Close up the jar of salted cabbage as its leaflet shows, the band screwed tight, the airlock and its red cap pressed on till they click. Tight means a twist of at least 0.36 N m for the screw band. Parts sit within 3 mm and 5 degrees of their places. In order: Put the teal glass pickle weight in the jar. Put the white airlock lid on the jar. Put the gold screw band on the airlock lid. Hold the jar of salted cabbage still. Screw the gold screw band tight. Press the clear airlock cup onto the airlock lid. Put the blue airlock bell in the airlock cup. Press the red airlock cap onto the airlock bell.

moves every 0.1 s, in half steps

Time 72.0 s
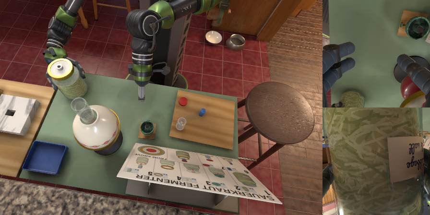C565 R411673357549534420585499552100t500442645i512559647m488559647e447592446 L493648333499600501500501400056t500537646i512464647m488464647e558589407

L604522438497456499500
L604524438497456499500
L604526438499454498500
L602534438499456498500
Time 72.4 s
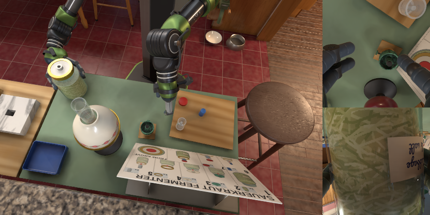C565 R411673357549534420585499552100t500442645i512559647m488559647e447592446 L512652322499600501528501404056t500537646i512464647m488464647e553589412

L599540440499460498500
L581546454497468499500
L559542469497478497500
L533528484498488496500
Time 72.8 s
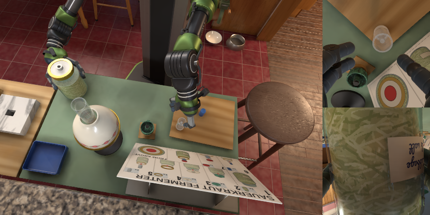C565 R411673357549534420585499552100t500442645i512559647m488559647e447592446 L527660314499600500548501412056t500537646i512464647m488464647e546590410

hold
hold
hold
hold
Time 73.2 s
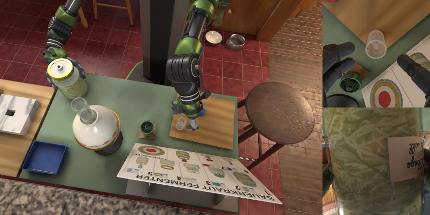C565 R411673357549534420585499552100t500442645i512559647m488559647e447592446 L528662313500600500549500413056t500537646i512464647m488464647e546590409

hold
L500512500t500495500i500505500m500505500
L502526499
L503542501t500495500i500505500m500505500
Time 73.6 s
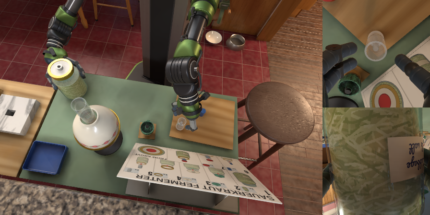C565 R411673357549534420585499552100t500442645i512559647m488559647e447592446 L528665313500600500549500413048t500533646i512468647m488468647e545590408

L503548501499500503500t500495500i500505500m500505500
L501544502t500495500i500505500m500506500
L501534502t500495500i500505500m500506500
L501520502t500495500i500505500m500506500
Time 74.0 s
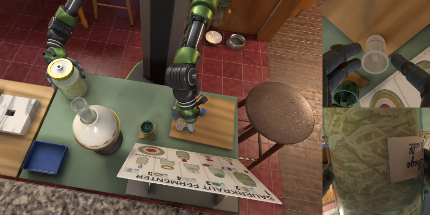C565 R411673357549534420585499552100t500442645i512559647m488559647e447592446 L528672313499600500549500413037t500528646i512473647m488474647e545590407

Lt500495500i500505500m500506500
Lt500495500i500505500m500506500
Lt500494500i500505500m500506500
Lt500499500i500505500m500503500
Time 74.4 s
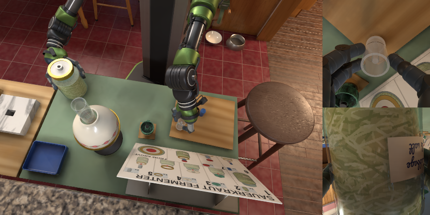C565 R411673357549534420585499552100t500442645i512559647m488559647e447592446 L528673313499600500549500413028t500523646i512478647m488479647e545590406

Lt500495498i500504499m500505498
Lt500484494i500511496m500512495
Lt500474488i500518493m500519492
Lt500472487i500520492m500521492
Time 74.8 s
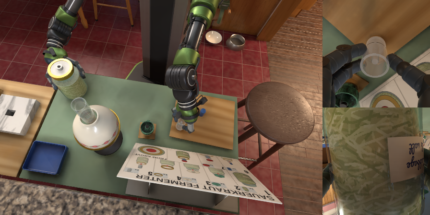C565 R411673357549534420585499552100t500442645i512559647m488559647e447592446 L528673313499600500549500413024t500521645i512479646m488480646e545590407

Lt500479491i500516494m500517494
Lt500482494i500514495m500516495
L500494500
L500476500
